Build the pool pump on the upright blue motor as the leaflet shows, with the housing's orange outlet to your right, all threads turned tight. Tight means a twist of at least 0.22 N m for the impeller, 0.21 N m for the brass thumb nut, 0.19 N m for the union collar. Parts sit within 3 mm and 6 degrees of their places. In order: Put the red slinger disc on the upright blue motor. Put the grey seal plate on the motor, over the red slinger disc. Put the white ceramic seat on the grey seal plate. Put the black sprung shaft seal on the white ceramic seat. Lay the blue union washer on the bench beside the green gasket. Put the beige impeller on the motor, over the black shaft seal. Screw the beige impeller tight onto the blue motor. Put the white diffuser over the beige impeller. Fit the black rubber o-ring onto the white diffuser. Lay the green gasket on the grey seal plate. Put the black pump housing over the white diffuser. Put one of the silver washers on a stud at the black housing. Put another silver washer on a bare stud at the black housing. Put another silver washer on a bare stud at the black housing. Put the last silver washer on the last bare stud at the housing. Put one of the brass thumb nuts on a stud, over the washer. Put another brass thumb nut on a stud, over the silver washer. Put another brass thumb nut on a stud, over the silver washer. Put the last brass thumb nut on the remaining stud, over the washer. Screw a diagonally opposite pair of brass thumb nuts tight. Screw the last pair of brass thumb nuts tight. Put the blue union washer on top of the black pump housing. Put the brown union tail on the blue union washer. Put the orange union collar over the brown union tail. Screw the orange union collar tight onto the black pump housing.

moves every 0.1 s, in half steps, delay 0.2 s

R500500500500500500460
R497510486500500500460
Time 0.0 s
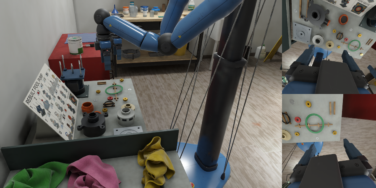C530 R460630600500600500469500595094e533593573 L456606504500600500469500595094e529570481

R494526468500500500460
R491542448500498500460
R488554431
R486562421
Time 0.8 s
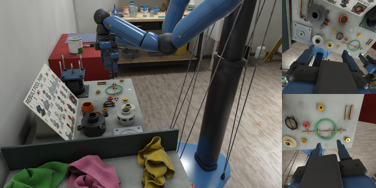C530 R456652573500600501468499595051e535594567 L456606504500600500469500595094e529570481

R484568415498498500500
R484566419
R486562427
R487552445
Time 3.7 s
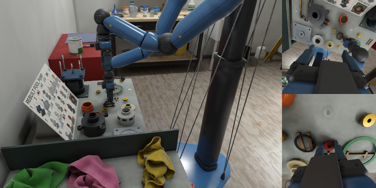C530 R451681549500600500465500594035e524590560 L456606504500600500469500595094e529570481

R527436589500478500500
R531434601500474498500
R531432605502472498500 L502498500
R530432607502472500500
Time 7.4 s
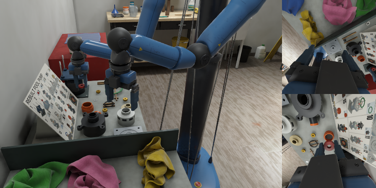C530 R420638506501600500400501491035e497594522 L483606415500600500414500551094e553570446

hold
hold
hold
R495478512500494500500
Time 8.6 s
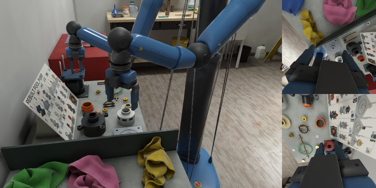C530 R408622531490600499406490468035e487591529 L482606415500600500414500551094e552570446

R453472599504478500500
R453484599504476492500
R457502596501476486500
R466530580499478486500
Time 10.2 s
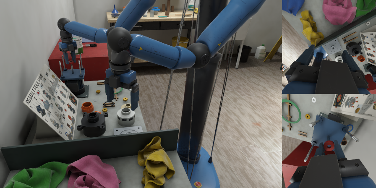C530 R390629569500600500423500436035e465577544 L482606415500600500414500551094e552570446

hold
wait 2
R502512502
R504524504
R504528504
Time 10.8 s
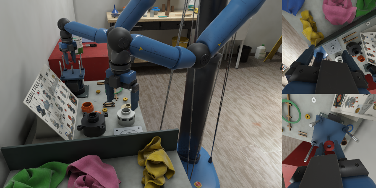C530 R390629569500600500423500436035e465577544 L482606415500600500414500551094e552570446

R502524502
R500516500
hold
hold
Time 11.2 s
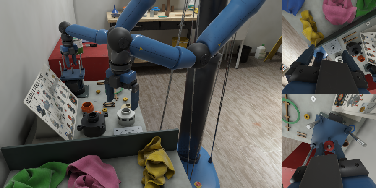C530 R390635569500600500423500436035e466578544 L482606415500600500414500551094e552570446

hold
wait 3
R500498502
hold
R502498500
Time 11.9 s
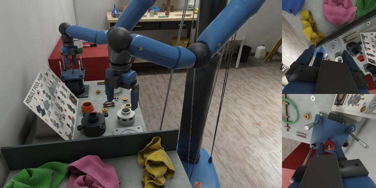C530 R390635569500600500423500436035e466578544 L482606415500600500414500551094e552570446

hold
R500502500
R500514500
R500528500
R500540500
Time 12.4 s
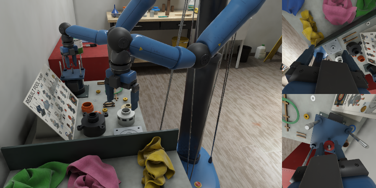C530 R390637569500600500423500436035e466578544 L482606415500600500414500551094e552570446

R500544500
R500538500
R502528500
R502516500
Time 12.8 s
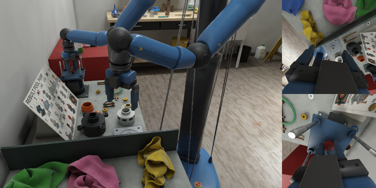C530 R390645569501600500423500436035e465577545 L482606415500600500414500551094e552570446

hold
hold
hold
R500500500500500500531
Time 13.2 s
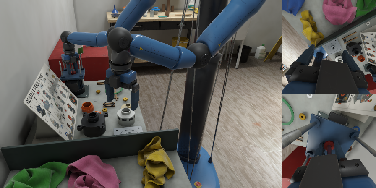C530 R390647569500600500423500436035e465577545 L482606415500600500414500551094e552570446

hold
hold
hold
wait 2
R502496500
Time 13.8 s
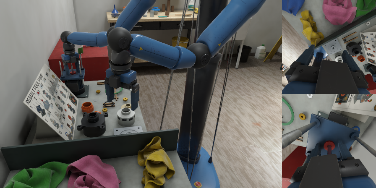C530 R390647569500600500423500436066e465577545 L483606415500600500414500551094e552570446

R508472494
R517448483500502500500
R540448458500510500500
R565462433500518500500
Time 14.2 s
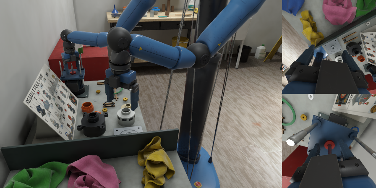C530 R392641568500600500422500437066e468580543 L482606415500600500414500551094e552570446

R576484414502524500500
R577506404502528498500
R575522402500530498500
R573532404498530498500
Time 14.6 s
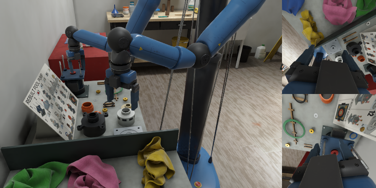C530 R407637550500600501413500451066e485590534 L483606415500600500414500551094e552570446

R571538406498528500500
R573540406498528500500
R575534406498528498500
R577528408498528498500
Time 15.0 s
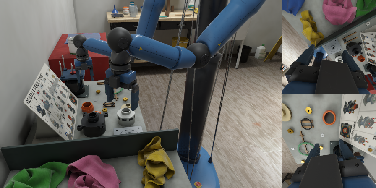C530 R423645529500600501404500471066e503595527 L482606415500600500414500551094e552570446

R577526408498528500500
R577526406498528500500
R575526406498530500500
R575526406498530500500
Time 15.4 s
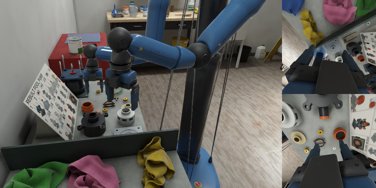C530 R440651509500600500400500493066e518596527 L483606415500600500414500551094e552570446

R575526406498528500500
R575526406498528498500
R577526404498528498500
R577526404498528500500
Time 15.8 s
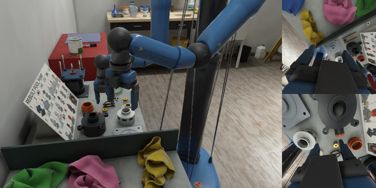C530 R457657488500600500401500515066e525596531 L482606415500600500414500551094e552570446

R577526406498528498500
R575526406498528498500
R571526408498528498500
R566526416498526498500
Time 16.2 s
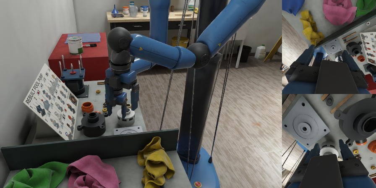C530 R474662468500600500407500536066e522596531 L482606415500600500414500551094e552570446

R551528433498520500500
R536528454500512500500
R517516477500506498500
R506504494498502498500
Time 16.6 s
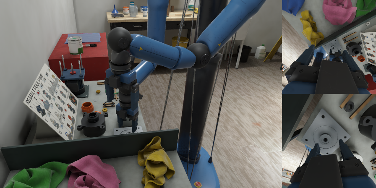C530 R486669453499600501413499550066e518596525 L482606415500600500414500551094e552570446

hold
R500500500
hold
hold
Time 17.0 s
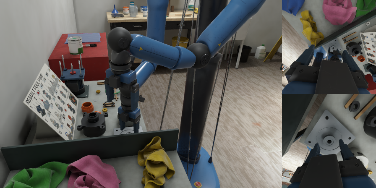C530 R486669453500600500414500551066e518596525 L482606415500600500414500551094e552570446

hold
hold
R498516500
R498530500
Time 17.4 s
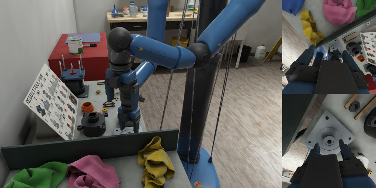C530 R486669452500600500414500550066e518596525 L482606415500600500414500551094e552570446

R498532500
R498526500
R500514500
hold
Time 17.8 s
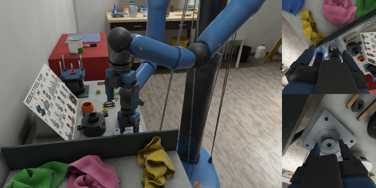C530 R486676452500600500414500550066e517596523 L482606415500600500414500551094e552570446

hold
hold
R500500500500500500476
hold
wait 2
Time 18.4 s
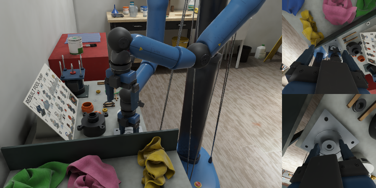C530 R486676452500600500414500550066e517596523 L482606415500600500414500551094e552570446

hold
hold
hold
R500498500500500500492
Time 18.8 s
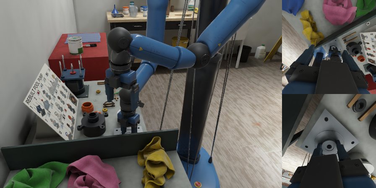C530 R486676452500600500414500550047e517596523 L482606415500600500414500551094e552570446

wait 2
R500470502
R496438506
R487414517
R475402529
R462404548
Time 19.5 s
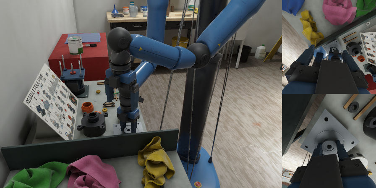C530 R484665454500600499414501550047e518596526 L482606415500600500414500551094e552570446

R451416563
R440430575
R434442582
R430452586
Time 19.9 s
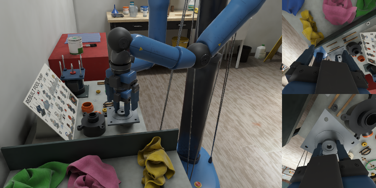C530 R474646467501600499414501550047e521596531 L482606415500600500414500551094e552570446

R428460588
R427462590
R427462590
R427462590500500506500
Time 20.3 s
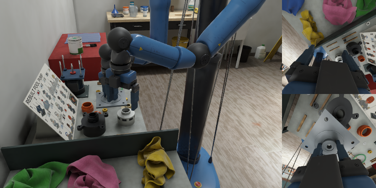C530 R458637486501600499414501550047e523596530 L482606415500600500414500551094e552570446

R424460588499500512500
R422460588499500516500
R423460590501502518500
R423460590503502516500
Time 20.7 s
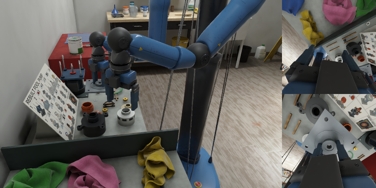C530 R442628505494600497414496550047e518596527 L482606415500600500414500551094e552570446

R425460590505500514500
R425460590505500512500
R425460592505500512500
R423460592507500512500
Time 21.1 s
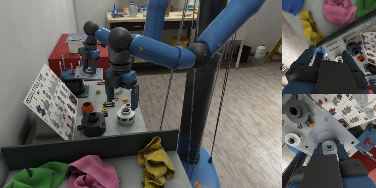C530 R426620524484599499415486551047e508596527 L482606415500600500414500551094e552570446

R425460592509502510500
R425460592506502506500
R427460592506500502500
R427466592504500498500
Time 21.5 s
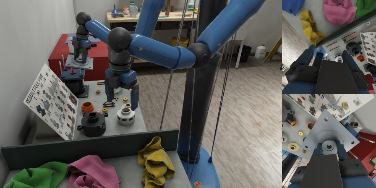C530 R407610547478597503416479550047e492592531 L482606415500600500414500551094e552570446

R429476592504502494500
R436498583499502486500
R448520571495500478500
R470530544495500474500
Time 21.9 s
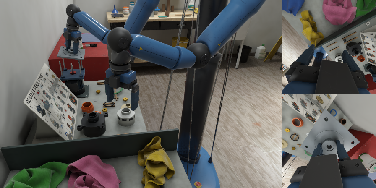C530 R394608563484599504415484551047e473583540 L482606415500600500414500551094e552570446

R491530516495500478500
R500522504495500486500
R502510500
R502502500
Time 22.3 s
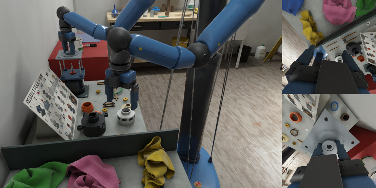C530 R390614569500600500414500551047e464576545 L482606415500600500414500551094e552570446

R500502500
R500502502
hold
R500500500
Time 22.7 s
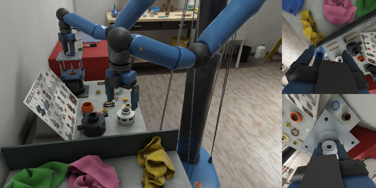C530 R390615569500600500414500551047e464576545 L482606415500600500414500551094e552570446

hold
hold
hold
hold
R502506500
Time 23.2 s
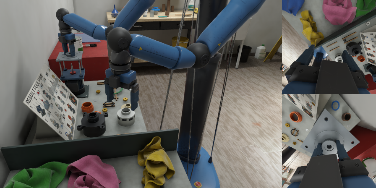C530 R390616569500600500414500551047e464576545 L482606415500600500414500551094e552570446

R502514500
R500512500
hold
hold
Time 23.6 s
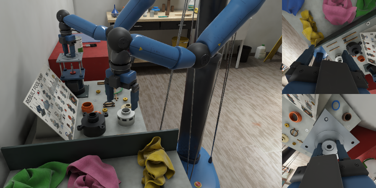C530 R390618569500600500414501551047e464576545 L482606415500600500414500551094e552570446

R502496500
R502498500
R502512500
R502526500
R500538500
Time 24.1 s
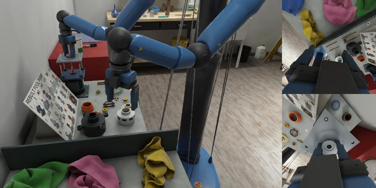C530 R390619569500600500414500551047e464576545 L482606415500600500414500551094e552570446

R500546500
R502550500
R502548500
R502546500
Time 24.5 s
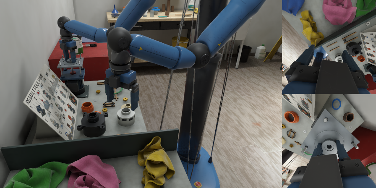C530 R390630569500600500414501551047e465577544 L482606415500600500414500551094e552570446

R502544500
R500536500
R500526500
R500512500
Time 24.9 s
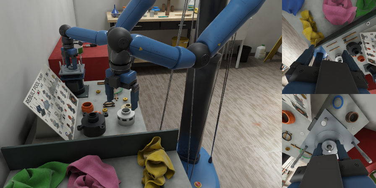C530 R390640569500600500414501551047e466577544 L482606415500600500414500551094e552570446

hold
hold
R502500500500500500510
hold
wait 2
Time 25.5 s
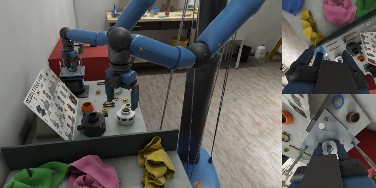C530 R390641569500600500414501551047e466577544 L482606415500600500414500551094e552570446

hold
hold
R500482500500498500500 L512502497496500506500
R500452498 L530508490493500514500
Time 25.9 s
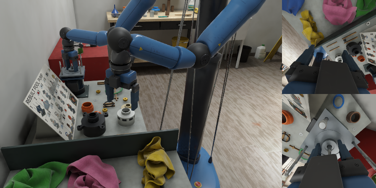C530 R390642569500600500414501551057e466577544 L482606415500600500414500551094e552570446

R501422484498496504500 L557514483489500519500
R508402464494492506500 L587518477489500517500
R515402437495490510500 L605522475491500513500
R517414413495490514500 L611524474490500507500
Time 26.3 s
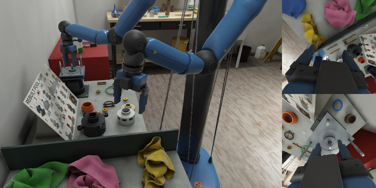C530 R390626565498600498412499548057e467579543 L494609412488599493415494552094e567582449

R517434395495490518500 L611526474492500500500
R516452383495488522500 L611526474494498498500
R518464377495488522500 L613526474496498496500
R522470375493490516500 L613526476498500494500
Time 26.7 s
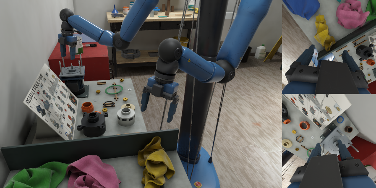C530 R394611544484598494409488541057e476585534 L519614406485598487415494552094e587592455

R524472375493490510500 L615526476500500492500
R524472375492488508500 L615528476501500490500
R524472375490488507500 L613528476501500490500
R523472373490488507500 L613526476502498492500
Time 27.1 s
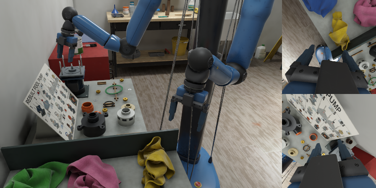C530 R399604516474596488408480534057e483589526 L544620401490599486414498552094e601595461

R524472375492488508500 L611524478504498494500
R524472377492488508500 L603524481506500494500
R524470375492488506500 L589520481504500494500
R524470375496490502500 L569516484500500496500
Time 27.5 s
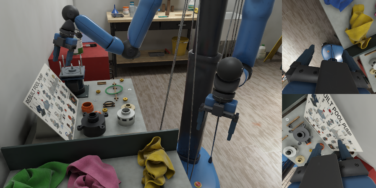C530 R405597485470593479407476526057e485589518 L571626396494599489414501551094e609596468

R524472377498490500500 L544510490
R524474379498488500500 L516504495
R524474383498490500500
R524472387500490502500
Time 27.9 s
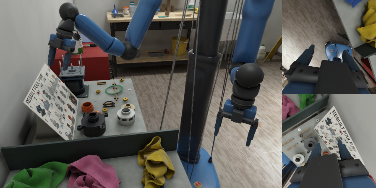C530 R410592461471593476405475520057e482586506 L579628394495599489414502551094e610596470

R521476401500490502500
R516480423500494502500
R511486451500496502500
R505494480
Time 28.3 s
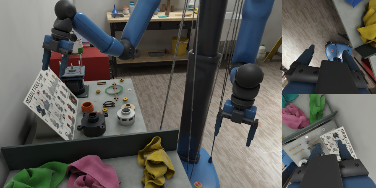C530 R415587439471592475404474514057e480581495 L579628394496599489414502551094e610596470

hold
hold
hold
hold
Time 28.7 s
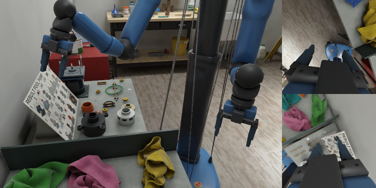C530 R415586436471592475404473513057e480581493 L579628394496599489414502551094e610596470

hold
R500504500 L502504500
R500514502e500514502 L502514500e500514502
R500524502e500526500 L500524500e500526500
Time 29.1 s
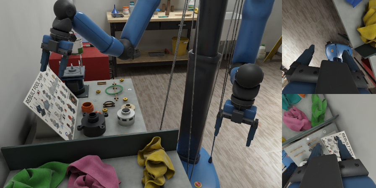C530 R415587436471592475404473513057e480581493 L579628394496599489414502551094e610596470

R500530500e500534500 L500530502e500536500
R500536498e500538500 L500536500e500538500
R500548500e504544502 L500548500e502540502
R500548500e504544504 L500548500e502540504
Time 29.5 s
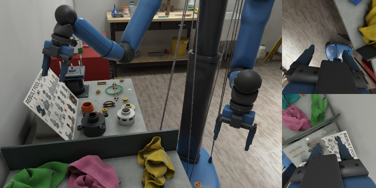C530 R415595437471592474404473513057e480588493 L579636394496599489414502551094e610603470

R500544500e502542502 L500544500e502540502
R502540500e502542502 L500542500e500540502
R502540502e502542502 L500540500e500540502
R500536500e500540500 L500536500e500540500
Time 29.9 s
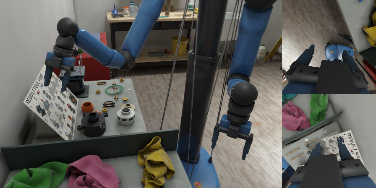C530 R416605437471592474404473513057e481597494 L579647394496599489414502551094e611612471

R498538500e500540500 L500538500e500540500
R500538500e500540500 L500538500e500540500
R500540500e500540500 L500540500e500540502
R500538500e500540500 L500538500e500540500
